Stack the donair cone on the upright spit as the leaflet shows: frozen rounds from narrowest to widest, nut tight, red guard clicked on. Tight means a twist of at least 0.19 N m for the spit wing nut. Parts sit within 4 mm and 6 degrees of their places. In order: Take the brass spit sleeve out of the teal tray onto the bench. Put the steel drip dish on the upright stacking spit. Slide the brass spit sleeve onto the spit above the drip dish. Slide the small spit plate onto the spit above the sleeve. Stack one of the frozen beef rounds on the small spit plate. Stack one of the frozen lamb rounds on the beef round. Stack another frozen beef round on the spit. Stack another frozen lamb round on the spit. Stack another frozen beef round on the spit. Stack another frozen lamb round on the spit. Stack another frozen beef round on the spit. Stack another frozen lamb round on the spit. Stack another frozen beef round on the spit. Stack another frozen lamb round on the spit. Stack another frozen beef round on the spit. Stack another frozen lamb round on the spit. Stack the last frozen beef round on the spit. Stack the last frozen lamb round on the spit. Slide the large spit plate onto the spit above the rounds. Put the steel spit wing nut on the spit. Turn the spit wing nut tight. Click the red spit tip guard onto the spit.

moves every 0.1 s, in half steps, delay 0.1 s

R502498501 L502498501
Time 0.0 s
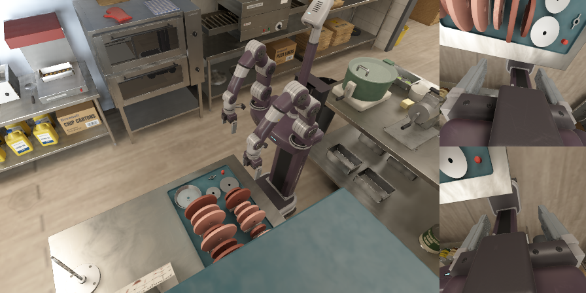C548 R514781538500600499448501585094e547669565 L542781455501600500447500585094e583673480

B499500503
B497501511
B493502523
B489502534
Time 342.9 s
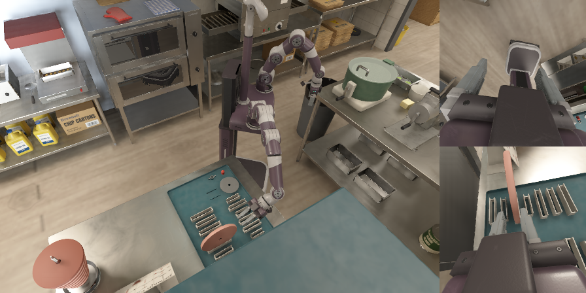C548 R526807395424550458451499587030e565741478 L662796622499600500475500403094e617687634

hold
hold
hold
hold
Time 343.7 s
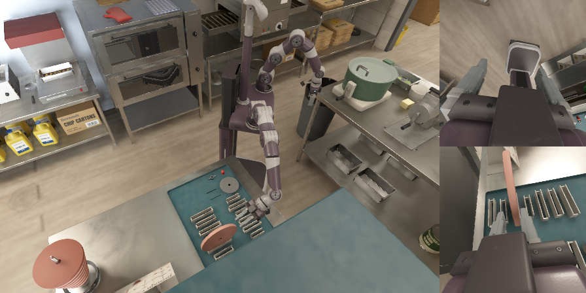C548 R524807395425550457451499587030e564742477 L662796622499600500475500403094e617687634

R476504496498498499500
R458510488
R452518483
R461518483
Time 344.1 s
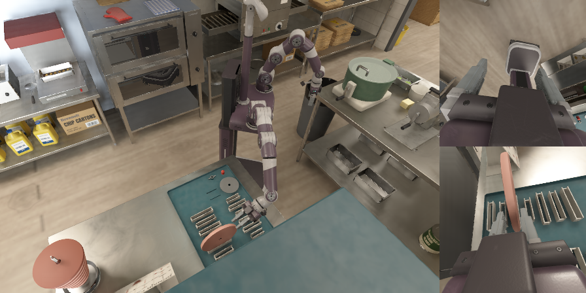C548 R517810392425550457450500587030e559746476 L662796622499600500475500403094e617687634

R479512491
R494502500
R499496502
hold
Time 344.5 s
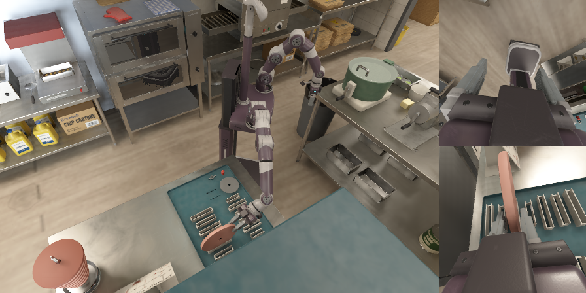C548 R515812390425550456450500586030e558749475 L662796622499600500475500403094e617687634

R499498502500500500470
hold
hold
hold
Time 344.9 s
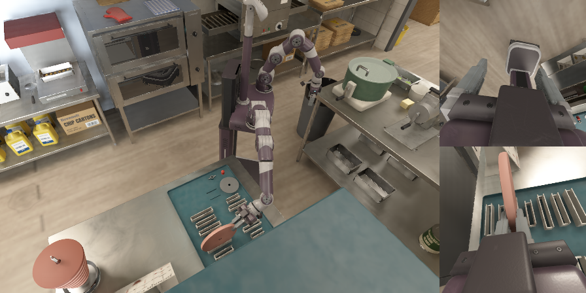C548 R515812390425550456450500587016e558749475 L662796622499600500475500403094e617687634

R499490502
R499462502
R498428500
R499404502
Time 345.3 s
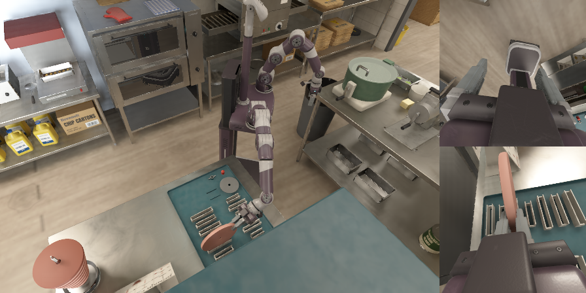C548 R515808390426552457450500586016e558746476 L662796622499600500475500403094e617687634

R499398502
R499410502
R498432500
R500460498
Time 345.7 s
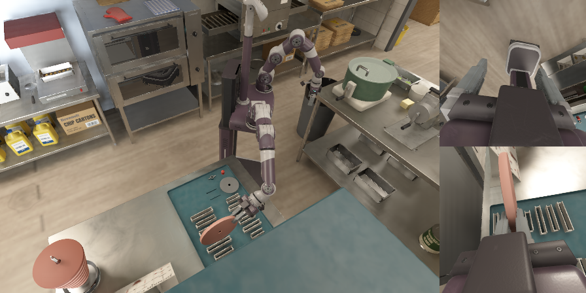C548 R515788391426552457450500586016e558731479 L662796622499600500476500403094e617687634

hold
hold
hold
R499492504497500503500
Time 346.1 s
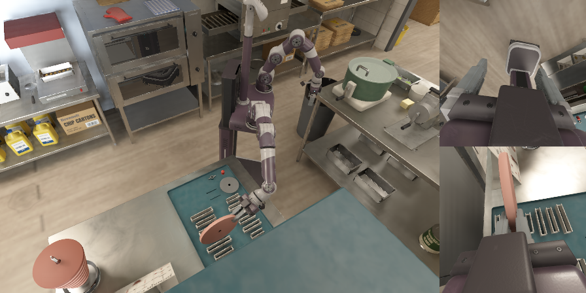C548 R515787390426551457450500586016e558731479 L662796622499600500475500403094e617687634

hold
B498500501
R499494502497500505500 B491500502
B482501505
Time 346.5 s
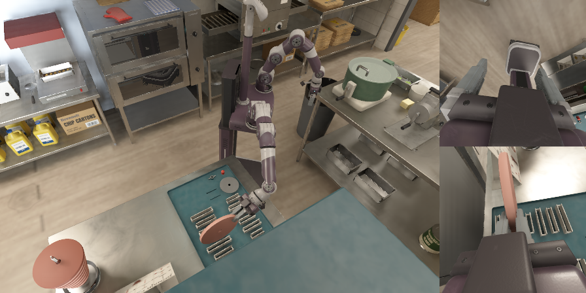C548 R515787390426551456450501586016e558730479 L661796622499600500476500403094e617687634

B472501508
B463501510
B455501512
B448501514
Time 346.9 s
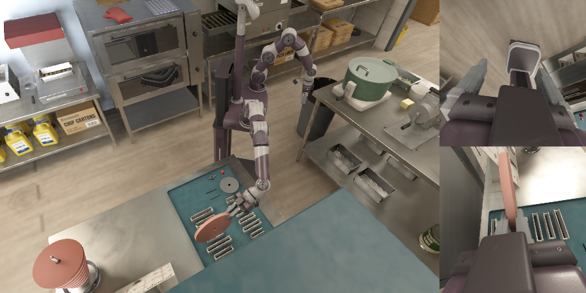C548 R505787394427550454447501585016e545730484 L644796630499600500479500402094e599687641

B442502515
B437502516
B434501518
B433501519
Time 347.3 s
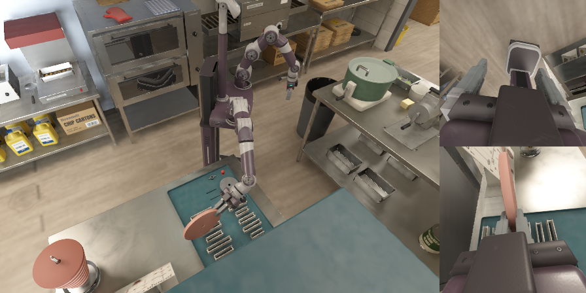C548 R489787398429550450443501582016e525730490 L617796641499600500484500401094e571687650

B432502518
B433502517
B436501517
B440501517
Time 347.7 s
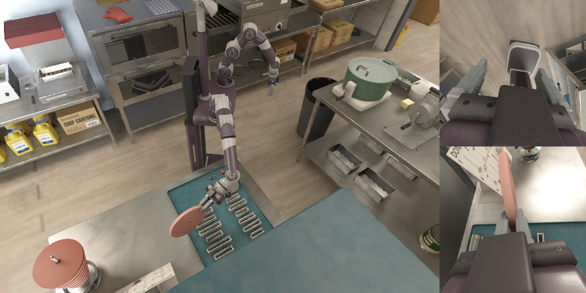C548 R474787402432550447439501579016e508731495 L590796651499600500488500401094e548687656

B446501515
B452501513
B460501511
B468501508
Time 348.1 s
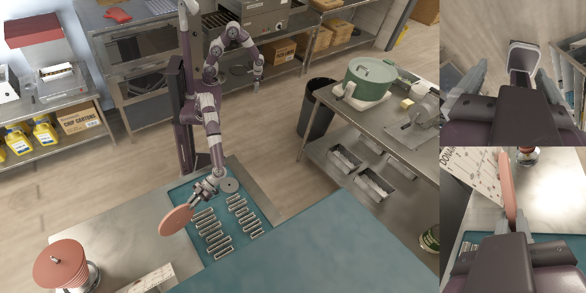C548 R460787405434550444435501576016e490731499 L565796658499600500493500400094e522687662

B477501506
B487501504
B495499501
B495496500
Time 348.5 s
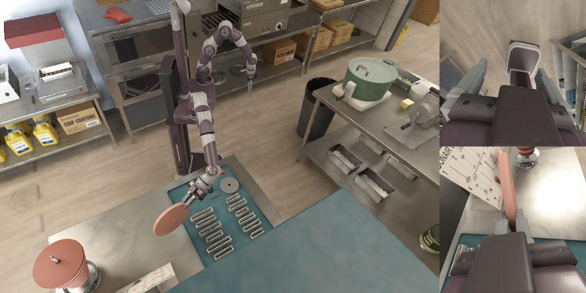C548 R455787406435550443434501575016e481731501 L556796661499600500494500400094e510687664

B488491501
B480485502
B473479502
B467474503
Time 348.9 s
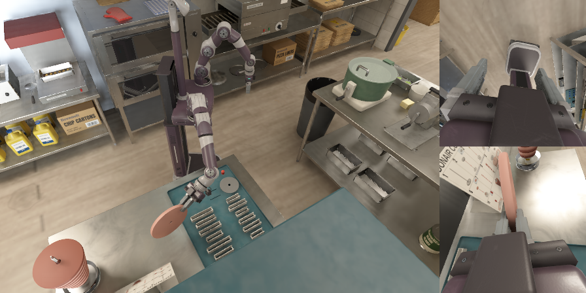C548 R451787401435550442434501575016e477731497 L550796657499600500495500400094e505687661

B461470504
B456466504
B452463504
B449461505
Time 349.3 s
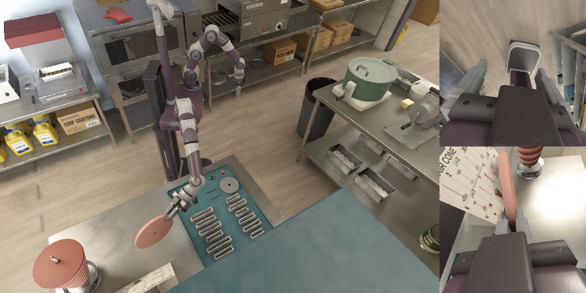C548 R432787386436550442433501574016e456731482 L528796643499600500496500400094e481687646

B447460505
B446459505
B446458505
B447459505
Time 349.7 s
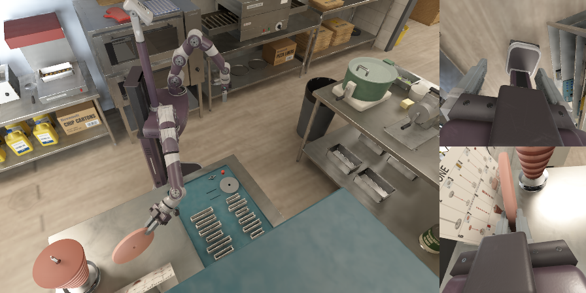C548 R413787372437550441432501573016e439731470 L506796630499600500497500400094e463687634

B449461504
B451463504
B455466504
B461469504
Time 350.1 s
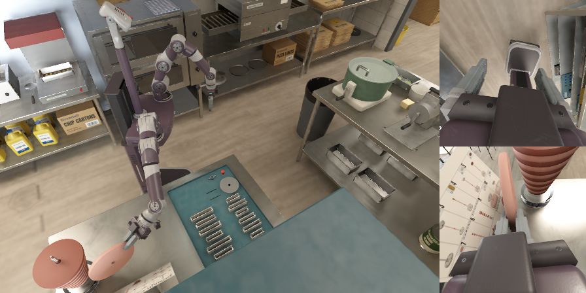C548 R391787353438550440431501572016e413730450 L480796613499600500499500400094e434687615

B467474503
B472479502
B479484502
B487490501
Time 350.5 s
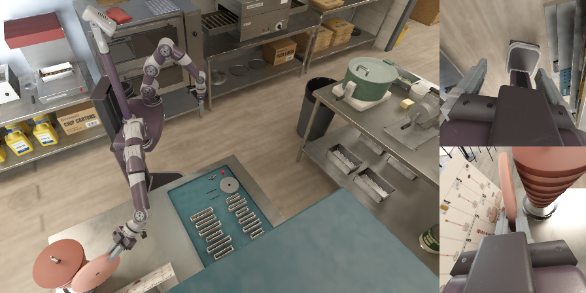C548 R380787344438550439430501572016e401730441 L467796604499600500500500400094e421687606

B494496500
hold
hold
hold
